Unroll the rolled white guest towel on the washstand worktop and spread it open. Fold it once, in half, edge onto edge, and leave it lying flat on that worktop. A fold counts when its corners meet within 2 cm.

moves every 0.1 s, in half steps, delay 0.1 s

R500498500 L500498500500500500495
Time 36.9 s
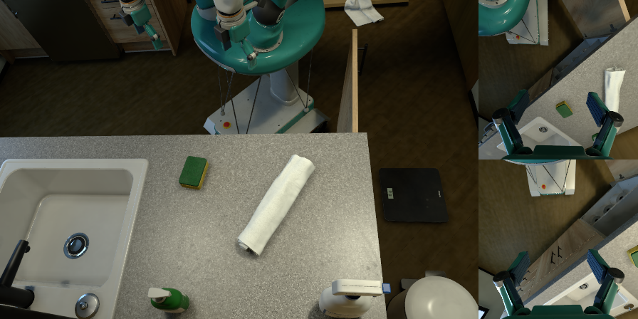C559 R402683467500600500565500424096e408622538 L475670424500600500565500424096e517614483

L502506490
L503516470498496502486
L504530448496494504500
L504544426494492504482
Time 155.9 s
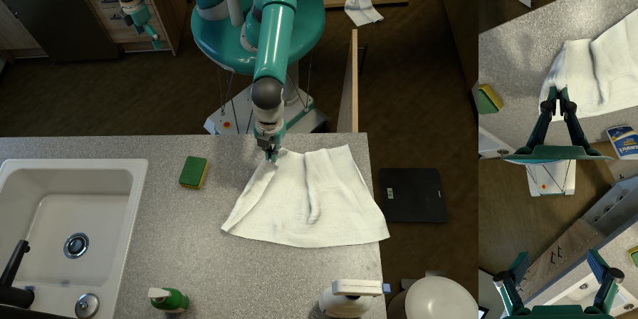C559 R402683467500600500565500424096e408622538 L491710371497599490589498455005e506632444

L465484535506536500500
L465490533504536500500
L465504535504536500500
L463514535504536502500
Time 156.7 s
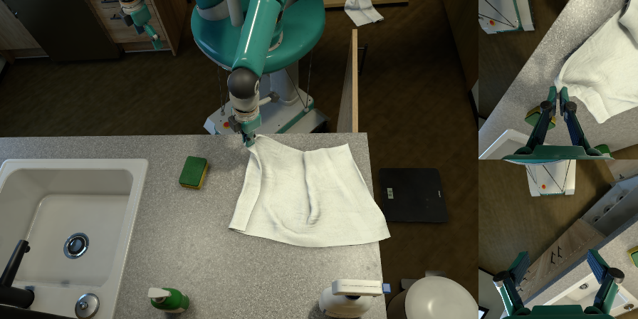C559 R402683467500600500565500424096e408622538 L474713386492600497553502415005e503627450

L461526533502536504500
L459526531500536504500
L459530527498534504500
L459534525498534504500
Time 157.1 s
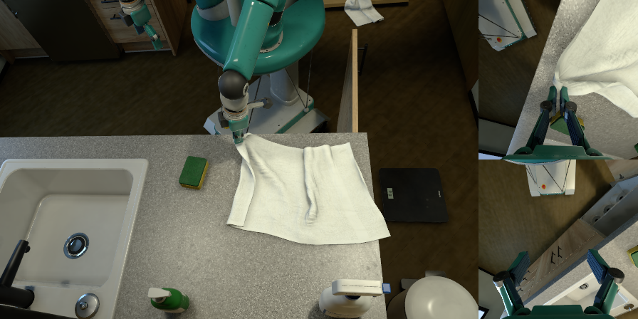C559 R402683467500600500565500424096e408622538 L465719393489599500528503404005e501627450

L461536523498534504500
L463534521498532504500
L472526515498524504500
L482516509498514502500
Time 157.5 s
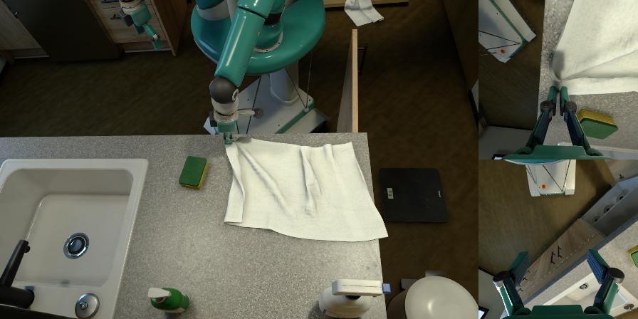C559 R402683467500600500565500424096e408622538 L457727397487599501504502400005e497629447

L492504506498506502500
hold
hold
L502498500500500500500
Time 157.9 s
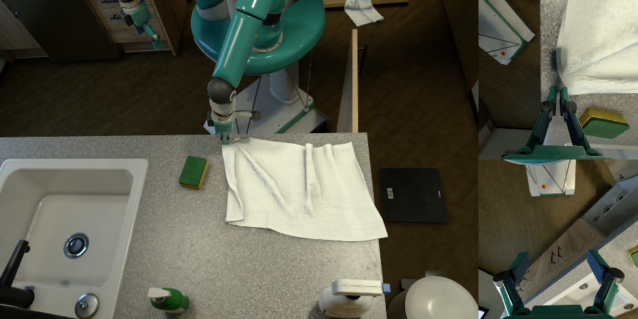C559 R402683467500600500565500424096e408622538 L455728398486599501499501400005e496629447

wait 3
L500496500500500500505
L500494500500500500513
hold
L500494500500500500520
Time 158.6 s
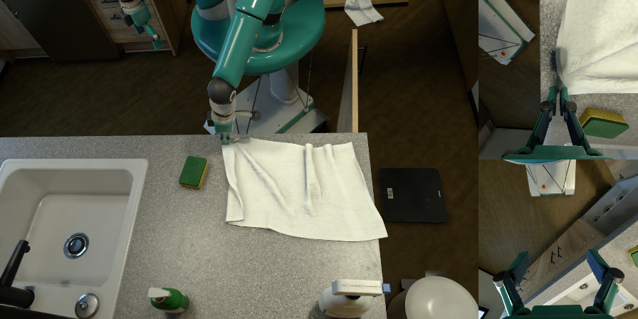C559 R402683467500600500565500424096e408622538 L455728398486599501499501400006e496629447

L502494500
L502490502
L502478502
L502464500
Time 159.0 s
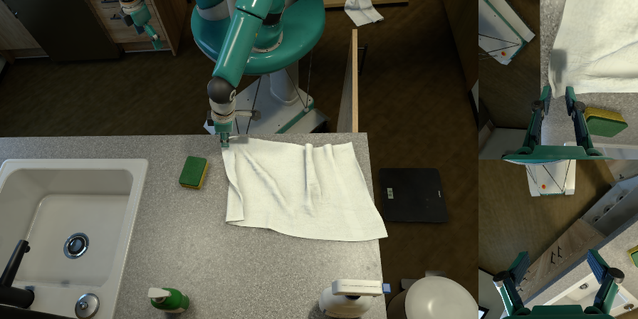C559 R402683467500600500565500424096e408622538 L455727398486599501499501400026e497629447

L510446498500496500500
L520436497500490498500
L540444493500480496500
L558460488500472496503
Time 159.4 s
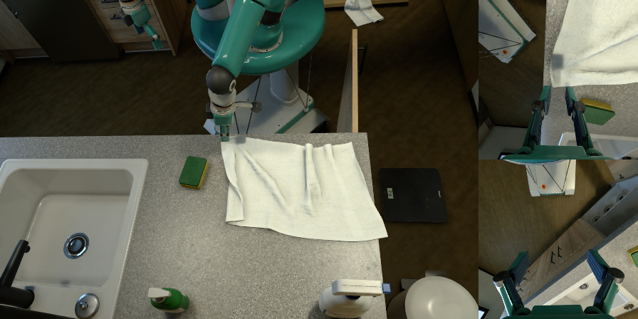C559 R402683467500600500565500424096e408622538 L457717398487599500503501400026e499625452

L573472484500466496500
L577478484500462496500
L576480486500462494500
L576482486500462494500
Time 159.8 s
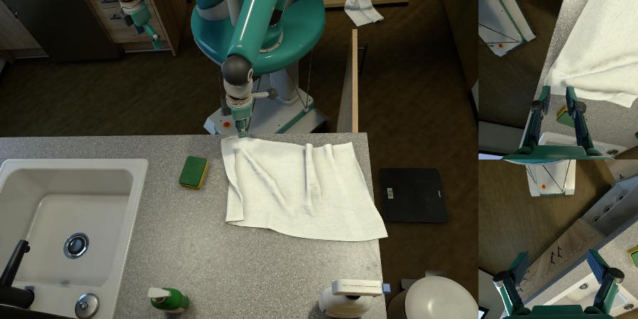C559 R402683467500600500565500424096e408622538 L472710395490599497528500404029e505623456

L579482485500462494500
L579480483500464494500
L579480485500464494500
L579482485500462494503
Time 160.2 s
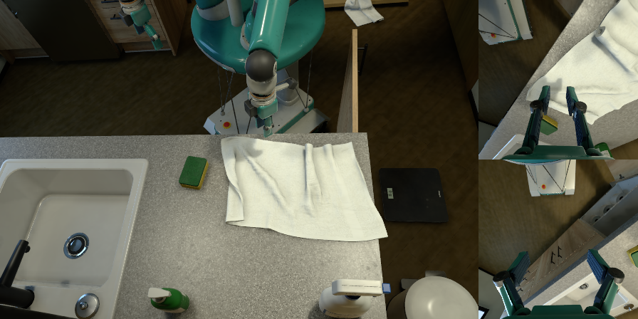C559 R402683467500600500565500424096e408622538 L489706391495600496554499416029e509622459

L585486485500462496500
L591488481500462496500
L599494481502462498500
L603498481504464500500
